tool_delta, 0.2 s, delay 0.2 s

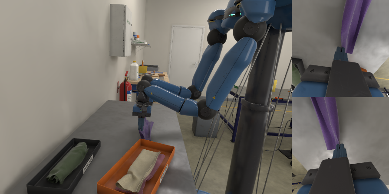R 12 404 1130, -2 100 0, -100 -2 8, 2. L -5 405 921, -2 100 1, 100 2 -8, 2. Base. Camera 469, 1 24 97, 100 -5 0

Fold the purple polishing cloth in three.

R500489474491500500503 L500511475509499500498 B500500500
